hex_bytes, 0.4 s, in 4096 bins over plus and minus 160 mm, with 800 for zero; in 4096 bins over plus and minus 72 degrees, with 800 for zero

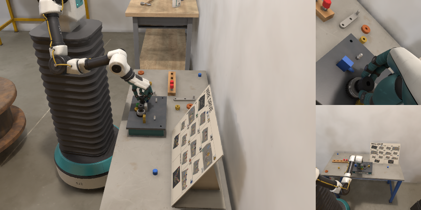R -80 788 1206, -1 100 0, 99 1 12, 20, tips 14 29 124, 23 64 125, 5 64 124, -10 40 59, -21 39 54. Base. Camera 1696, 0 57 82, 100 0 0

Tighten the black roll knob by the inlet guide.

8068017FC80680CD01F208027CF81480781380180181580E7FB8107E17FA8137E6800800800
